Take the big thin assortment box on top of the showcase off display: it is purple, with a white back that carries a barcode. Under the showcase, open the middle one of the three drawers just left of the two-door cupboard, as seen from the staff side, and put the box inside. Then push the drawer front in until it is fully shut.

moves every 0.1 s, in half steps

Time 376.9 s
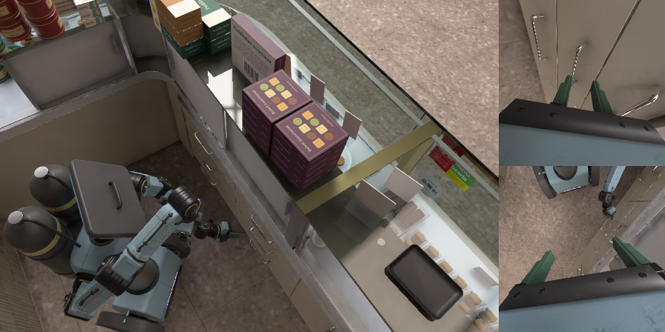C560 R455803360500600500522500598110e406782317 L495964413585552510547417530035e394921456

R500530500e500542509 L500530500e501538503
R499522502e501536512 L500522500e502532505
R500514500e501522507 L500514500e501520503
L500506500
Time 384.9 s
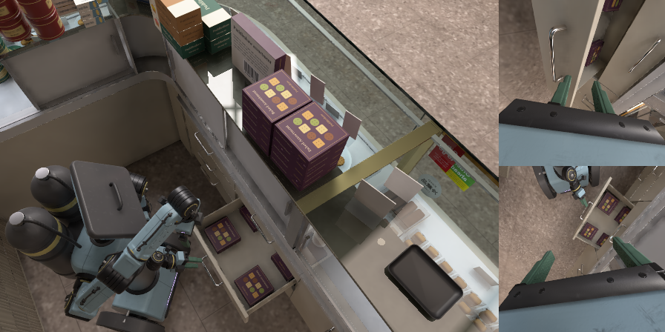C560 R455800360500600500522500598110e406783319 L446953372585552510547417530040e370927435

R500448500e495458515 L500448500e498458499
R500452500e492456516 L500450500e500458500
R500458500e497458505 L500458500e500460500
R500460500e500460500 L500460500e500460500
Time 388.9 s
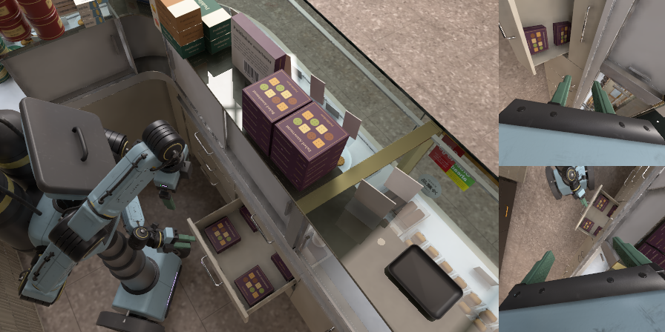C560 R455722360500600500522499598110e404706321 L446875372585552510547417530040e370850435

R500460500e501460498 L500460500e500458500
R501460498e500460500 L500458500e500458500
R500460500e502460496 L500460500e500460500
R499458502e500460500 L500460500e500460500
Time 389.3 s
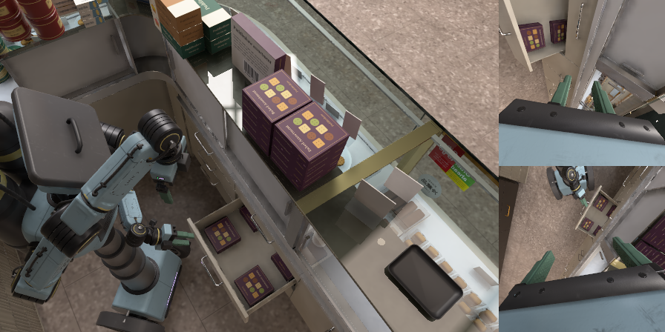C560 R455713360500600500522500598110e405697321 L446866372585552510547417530040e370841435

R500460500e502460496 L500460500e500458500
R500458500e499458502 L502458501e500458500
R501460498e500458500 L500460500e500458500
R500456500e496458503 L500456500e500458500
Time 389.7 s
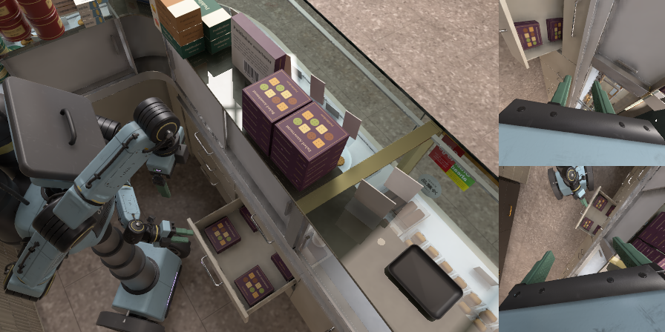C560 R455704360500600500522500598110e405688321 L446857372585552510547417530040e370832435

R500460500e501460498 L500458500e500458500
R500458500e499458502 L500458500e500460500
R500460500e501460498 L500460500e500458500
R500458500e500458500 L500460500e500458500
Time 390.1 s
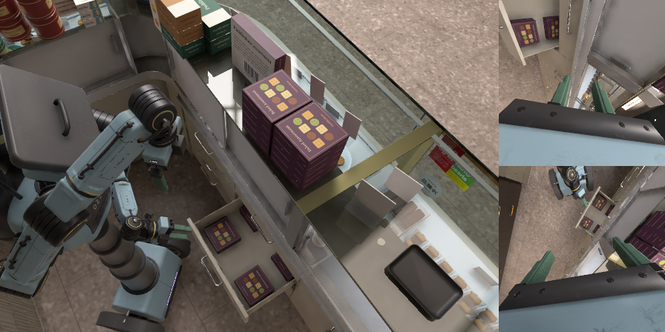C560 R455695360500600500522499598110e405679321 L446847372585552510547417530040e370823435

R500460500e500458500 L500460500e500458500
R500458500e500458500 L500458500e500458500
R500460500e502460496 L500460500e500458500
R500458500e500458500 L500458500e500458500
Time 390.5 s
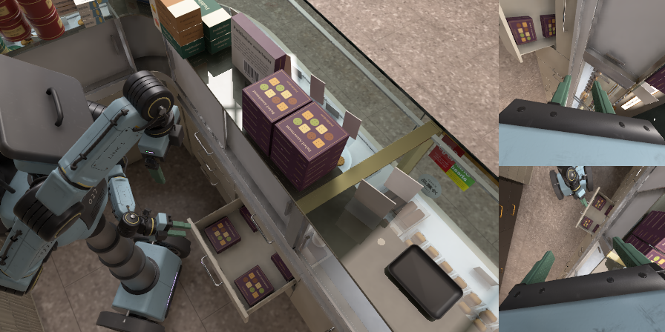C560 R455686360500600500522500598110e405670321 L446839372585552510547417530040e370814435

R500458500e500458500 L500458500e500458500
R500458500e500458500 L500458500e500458500
R500458500e500458500 L500458500e500458500
R500458500e500458500 L500458500e500458500
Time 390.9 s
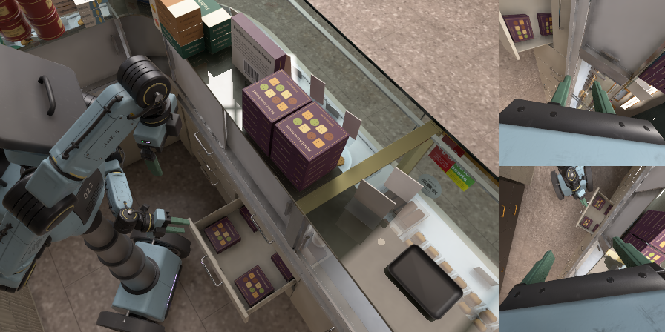C560 R455677360500600500522500598110e405661321 L446829372585552510547417530040e370805435

R500464500e507462490 L500464500e500460500
R500470500e507462481 L500470500e502460501
R501480498e502468486 L500480500e502468501
R500488500e500484496 L500488500e500484500
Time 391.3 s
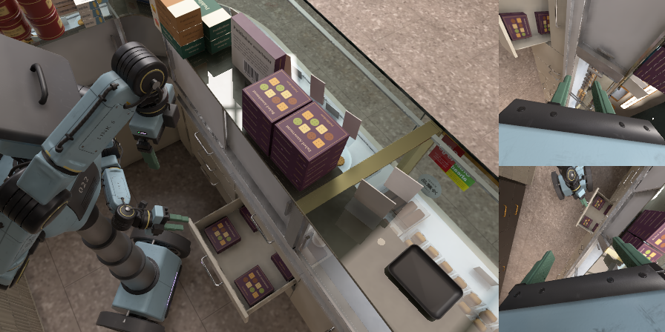C560 R455670360500600500522500598110e406653318 L446823372585552510547417530040e370796435

L500496500
hold
hold
hold
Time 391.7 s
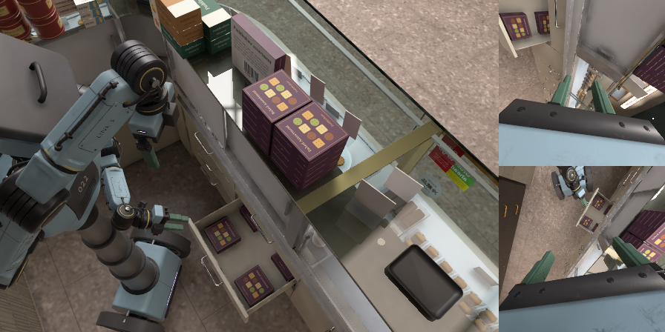C560 R455670360500600500522500598110e406652318 L446822372585552510547417530040e370796435

L516484512505496494540
R500500500 L535468525512492488540
L553452538518490480540
L566440549524486476540
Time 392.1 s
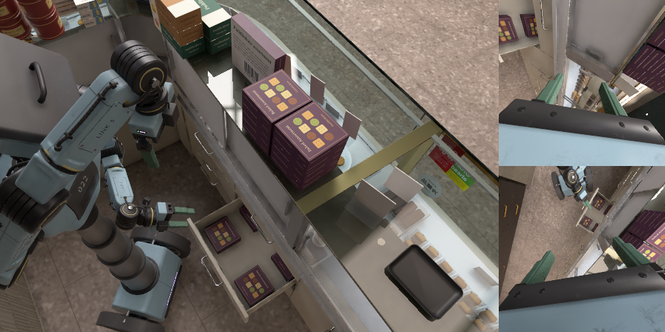C560 R455670360500600500522500598110e406652318 L452816377588543518539411525075e373797435

L573422561531480472535
L570412566532476471500
L565404573532472473500e555502497
L557400576533468476500
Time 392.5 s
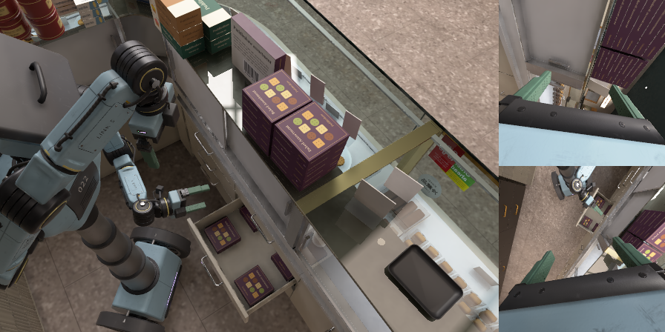C560 R455670360500600500522500598110e406652318 L468798392589518541517402507110e383797434

L547396578533464478500
L538396580532460480500
L531394581530458483500
L522394581528454487500e541496479
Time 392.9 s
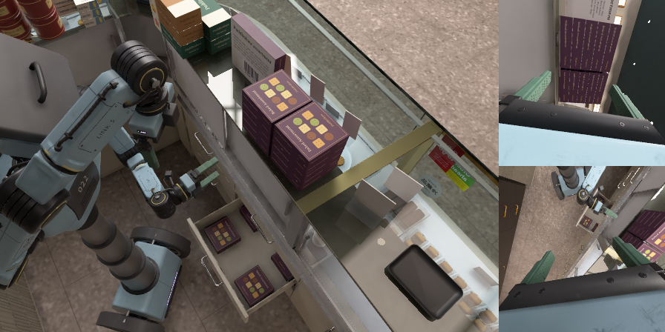C560 R455670360500600500522500598110e406652318 L477775409575493566503401486110e395797432

L513394586527450490500e540496470
L506396585522446495500e537496460
L499398586516442503500e547490456
L496404589509440509500e557484449
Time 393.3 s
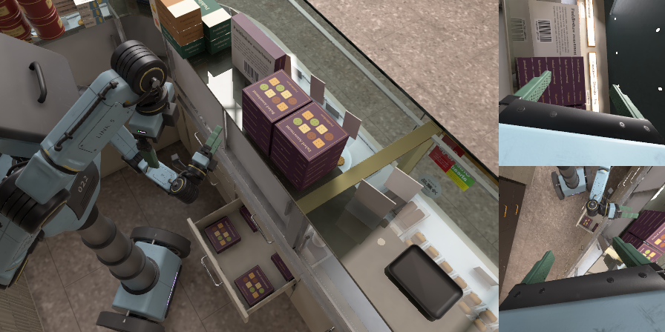C560 R455670360500600500522500598110e406652318 L478752428543478588510405471110e404795424

L497410591499442515500e568478444
L501418591487444523500
L508426592476452528500
L517432594467460533500e604432447
